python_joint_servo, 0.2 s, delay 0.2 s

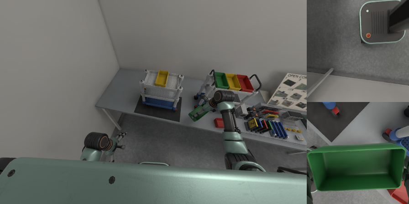R joints 12 20 96 27 -97 56, 513 -322 174, 18 11 -98, 61 -79 2, 126, tips 0 -83 141, 12 80 143, -12 80 143. L joints -36 8 134 16 -96 0, 233 216 137, 3 -16 -99, -99 11 -5, 126, tips 0 102 126, 12 -102 129, -12 -101 130. Torso joints 829. Base. Head 3 55. Camera 123 3 828, 57 3 -82, 5 -100 0
right.servo_j([0.206, 0.350, 1.671, 0.463, -1.687, 0.975])
right.gripper.move(0.126)
right.move_thumb(0.000, -0.083, 0.141)
right.move_index(0.012, 0.080, 0.143)
right.move_middle(-0.012, 0.080, 0.143)
left.servo_j([-0.620, 0.139, 2.345, 0.274, -1.669, 0.006])
left.gripper.move(0.126)
left.move_thumb(0.000, 0.102, 0.126)
left.move_index(0.012, -0.102, 0.129)
left.move_middle(-0.012, -0.101, 0.130)
torso.move(0.829)
base.move(0.000, 0.000, 0.000)
head.move(0.053, 0.960)

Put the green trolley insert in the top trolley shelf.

right.servo_j([0.348, 0.317, 1.738, 0.584, -1.813, 0.411])
right.move_thumb(0.000, -0.073, 0.146)
right.move_index(0.012, 0.072, 0.146)
right.move_middle(-0.012, 0.072, 0.146)
left.servo_j([-0.619, 0.138, 2.345, 0.274, -1.670, 0.006])
left.move_thumb(0.000, 0.101, 0.126)
left.move_middle(-0.012, -0.101, 0.129)
